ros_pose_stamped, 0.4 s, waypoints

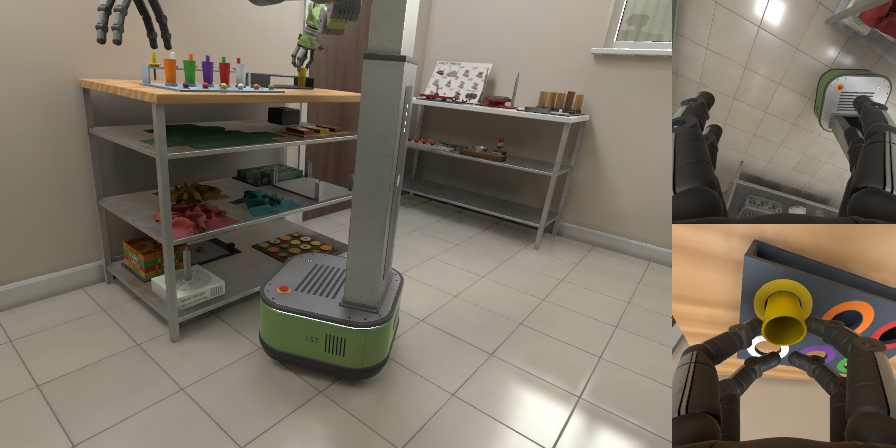R 433 -678 957, 33 -8 -94, 24 97 0, 37, tips 18 -26 147, 18 27 147, -18 12 143, -18 -12 143. L 333 503 987, 0 0 -100, 0 -100 0, 126, tips 18 74 147, 18 -74 147, -18 -74 147, -18 74 147. Base. Camera -342 1299 962, 25 -91 -34, -95 -29 7
right_pose: {position: {x: 0.4328, y: -0.6776, z: 0.9568}, orientation: {x: 0.119, y: 0.978, z: -0.021, w: 0.172}}
right_gripper: {position: 0.0367}
right_thumb: {thumb_x: 0.0184, thumb_y: -0.0260, thumb_z: 0.1466}
right_index: {index_x: 0.0184, index_y: 0.0268, index_z: 0.1470}
right_middle: {middle_x: -0.0184, middle_y: 0.0116, middle_z: 0.1427}
right_ring: {ring_x: -0.0184, ring_y: -0.0116, ring_z: 0.1427}
left_pose: {position: {x: 0.3329, y: 0.5034, z: 0.9873}, orientation: {x: 1.000, y: 0.000, z: -0.001, w: 0.000}}
left_gripper: {position: 0.1261}
left_thumb: {thumb_x: 0.0184, thumb_y: 0.0740, thumb_z: 0.1466}
left_index: {index_x: 0.0184, index_y: -0.0741, index_z: 0.1465}
left_middle: {middle_x: -0.0184, middle_y: -0.0741, middle_z: 0.1465}
left_ring: {ring_x: -0.0184, ring_y: 0.0741, ring_z: 0.1465}
base: {forward: 0.0000, left: 0.0000, turn_left: 0.000}

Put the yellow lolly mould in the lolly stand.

right_pose: {position: {x: 0.4327, y: -0.6773, z: 0.9732}, orientation: {x: 0.117, y: 0.978, z: -0.023, w: 0.170}}
right_gripper: {position: 0.0516}
right_thumb: {thumb_x: 0.0184, thumb_y: -0.0340, thumb_z: 0.1462}
right_index: {index_x: 0.0184, index_y: 0.0338, index_z: 0.1465}
right_middle: {middle_x: -0.0184, middle_y: 0.0288, middle_z: 0.1452}
right_ring: {ring_x: -0.0184, ring_y: -0.0288, ring_z: 0.1452}
left_pose: {position: {x: 0.3328, y: 0.5033, z: 0.9874}, orientation: {x: 1.000, y: 0.000, z: 0.000, w: 0.000}}
base: {forward: 0.0001, left: 0.0001, turn_left: 0.001}
